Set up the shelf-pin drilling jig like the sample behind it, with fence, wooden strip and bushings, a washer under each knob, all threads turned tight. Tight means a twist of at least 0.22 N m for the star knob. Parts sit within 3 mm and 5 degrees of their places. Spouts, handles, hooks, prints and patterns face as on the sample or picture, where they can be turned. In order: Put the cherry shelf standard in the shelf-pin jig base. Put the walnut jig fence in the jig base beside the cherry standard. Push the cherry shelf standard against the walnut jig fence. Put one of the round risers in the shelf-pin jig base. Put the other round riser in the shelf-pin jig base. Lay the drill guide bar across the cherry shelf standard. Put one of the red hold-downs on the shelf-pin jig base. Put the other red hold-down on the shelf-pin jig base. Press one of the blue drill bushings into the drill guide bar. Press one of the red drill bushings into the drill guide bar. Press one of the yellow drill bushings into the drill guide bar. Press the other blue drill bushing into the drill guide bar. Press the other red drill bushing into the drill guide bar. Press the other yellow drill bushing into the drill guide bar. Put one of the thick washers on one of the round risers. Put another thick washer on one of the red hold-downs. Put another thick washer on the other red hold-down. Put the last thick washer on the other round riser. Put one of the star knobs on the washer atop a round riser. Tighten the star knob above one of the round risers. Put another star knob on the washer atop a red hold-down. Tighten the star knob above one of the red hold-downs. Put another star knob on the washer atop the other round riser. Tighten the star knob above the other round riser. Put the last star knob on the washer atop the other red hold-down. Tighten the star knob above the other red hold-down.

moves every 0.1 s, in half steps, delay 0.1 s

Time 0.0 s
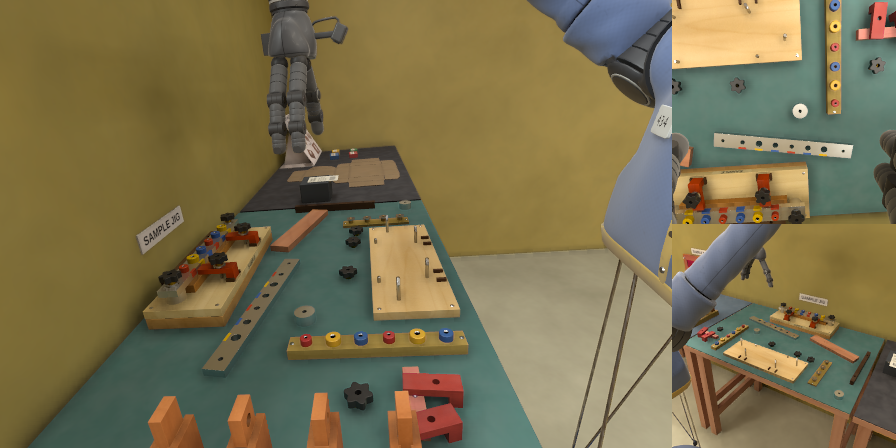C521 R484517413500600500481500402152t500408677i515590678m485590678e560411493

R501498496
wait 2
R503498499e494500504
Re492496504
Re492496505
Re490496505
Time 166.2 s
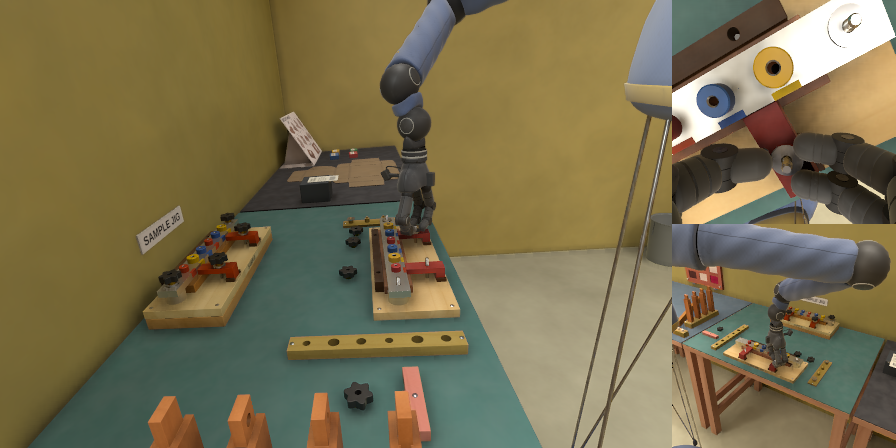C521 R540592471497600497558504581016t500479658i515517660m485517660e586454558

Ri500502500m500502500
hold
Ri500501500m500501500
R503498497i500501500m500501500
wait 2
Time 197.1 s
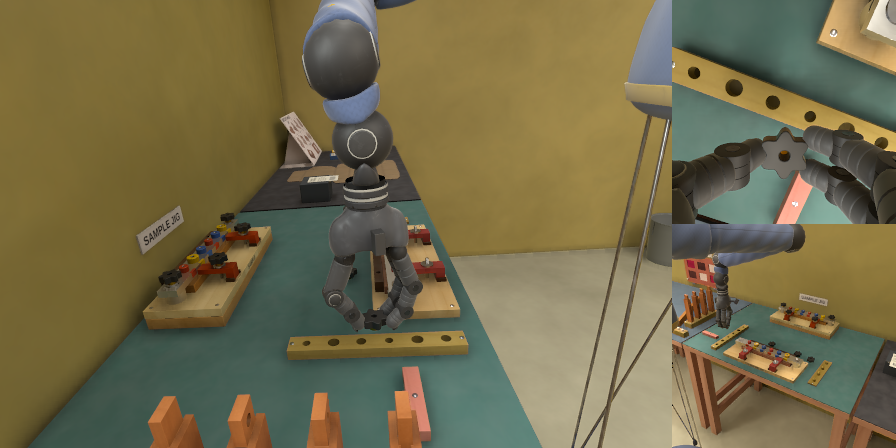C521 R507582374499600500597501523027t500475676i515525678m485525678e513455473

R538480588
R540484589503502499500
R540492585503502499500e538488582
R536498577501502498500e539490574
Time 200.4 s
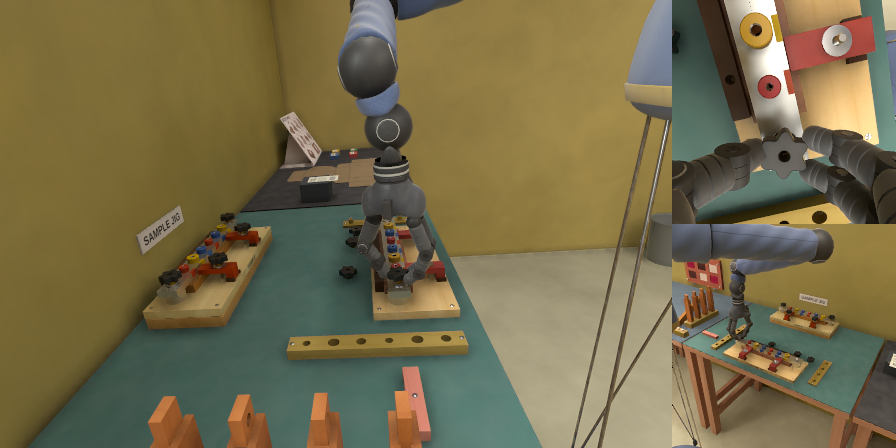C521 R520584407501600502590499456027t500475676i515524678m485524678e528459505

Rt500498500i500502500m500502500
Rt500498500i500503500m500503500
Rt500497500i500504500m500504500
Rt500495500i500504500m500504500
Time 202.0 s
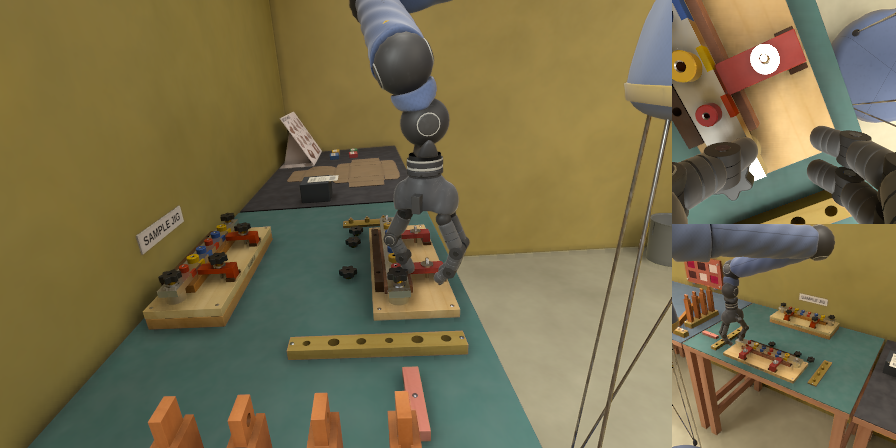C521 R534583406499600500586501450041t500467677i515531678m485531678e528455505

R479498452501492498500
R462498465500492500500t500499500
R455500484500492500500
R456500503500492500500t500495501
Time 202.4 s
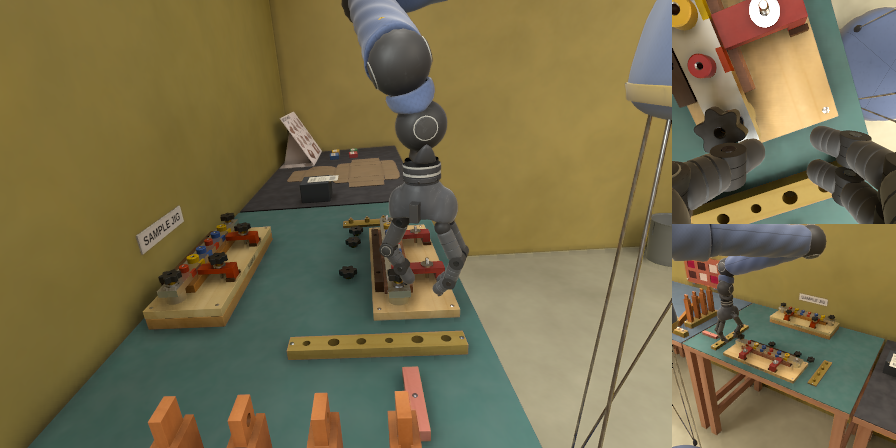C521 R528584397500600501589500455036t500473675i515531678m485531678e523456496

R464498523499492502500t500494502e512486526
R474498542499492502500t500492502
R495500556500494500500t500491503
R515500559501494498500
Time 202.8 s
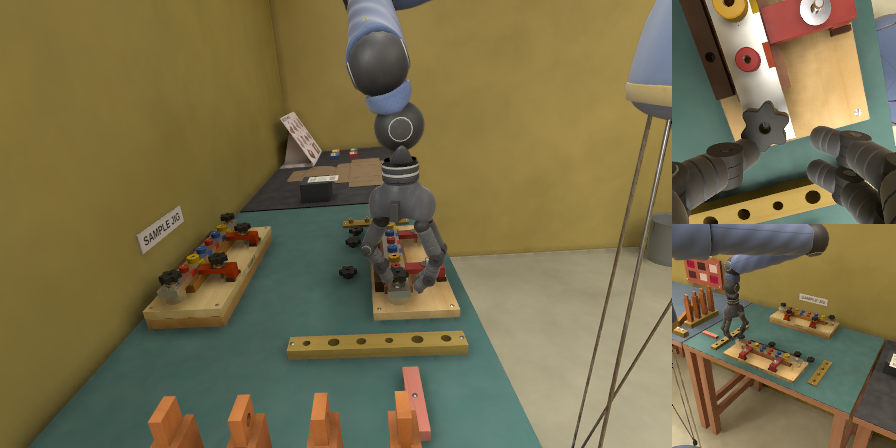C521 R522584404500600500592500461044t500464677i515531678m485531678e526454502

R532498546500494500500
R541498528500494500500
R545498506502494501500t500504499
R546498485502492501500t500505499e494504487
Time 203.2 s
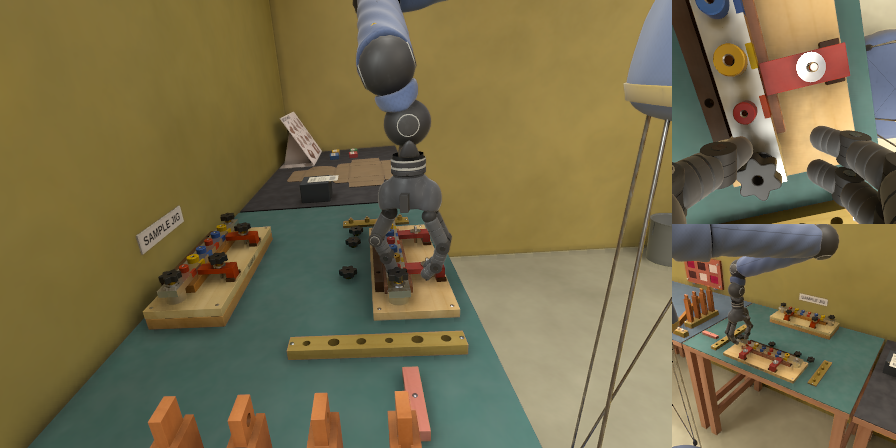C521 R528584412500600500594500465046t500462678i515531678m485531678e530454509

R536498464501492498500t500506498
R522498451501492498500t500506498
R501498445500492500500t500504499
R480498450500492500500
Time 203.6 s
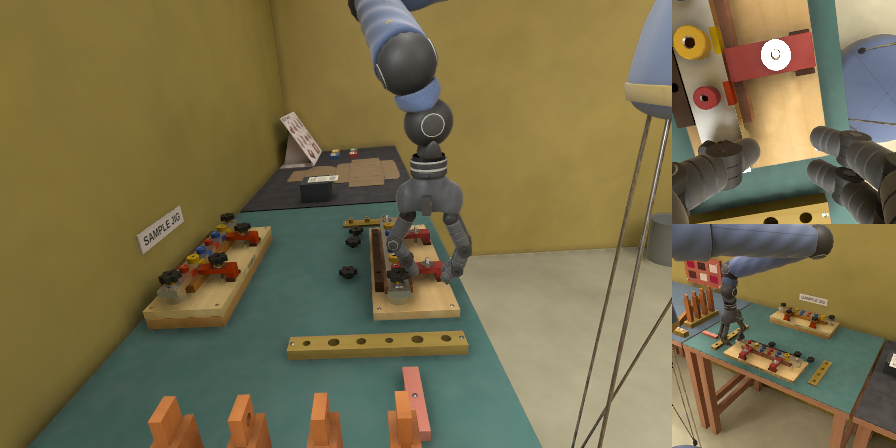C521 R535584405500600500595500470039t500469676i515531678m485531678e527455504

R464498466500492500500
R455500484500492500500t500497501
R456500505500492500500t500495501
R461498524500492500500t500494501e512486526
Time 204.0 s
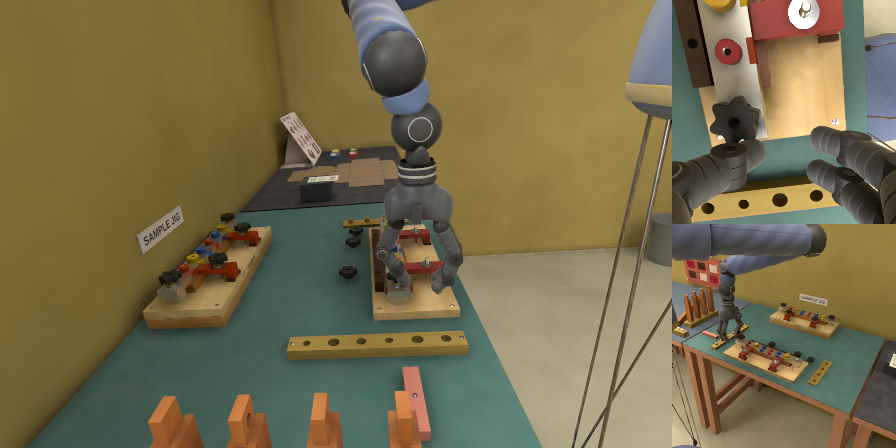C521 R526584399500600500597500476035t500474675i515531678m485531678e523455497

R475498544500492500500t500492502e521482542
R492500559500494500500t500492502
R512500555500494500500
R529498544500494500500t500501500
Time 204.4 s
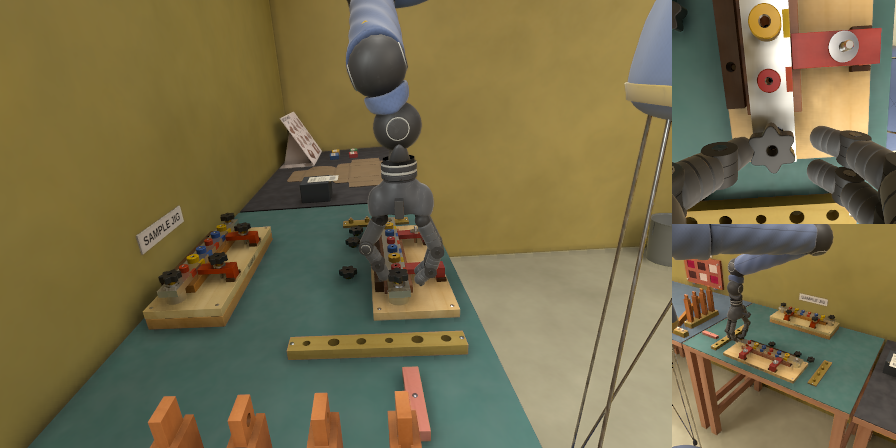C521 R523584409500600500598500482046t500463678i515531678m485531678e528452506

R540498525500494500500t500502499
R547498504502494501500t500504499
R547498483502494501500t500505499
R538498465500492500500t500506499
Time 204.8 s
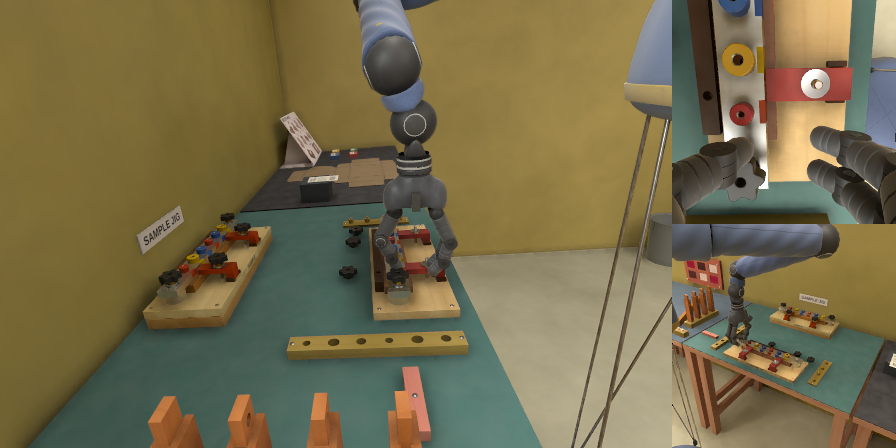C521 R531584413500600500599501486045t500463677i515531678m485531678e530452510

R520498452500492500500e477506464
R500498447501492498500t500503500e471500451
R479498452501492498500
R462498463500492500500t500498500
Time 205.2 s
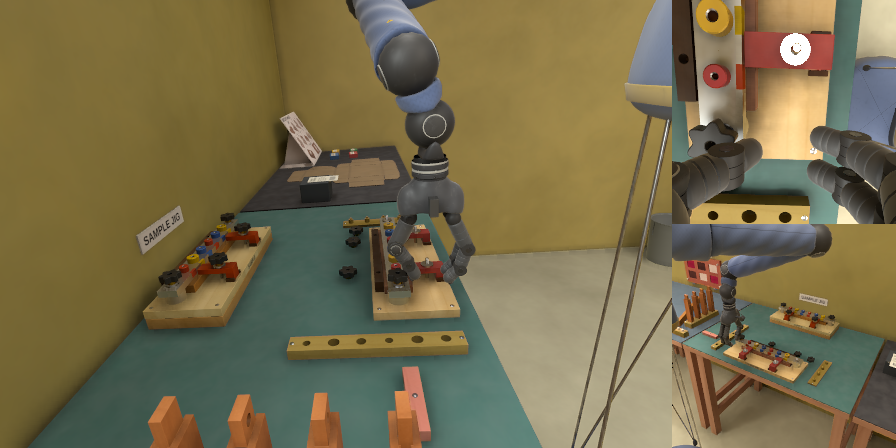C521 R534584404500600500600500491037t500471676i515531678m485531678e526454502

R467498480500492500500t500496501
R484498492t500495501
Rt500495501
Rt500495501
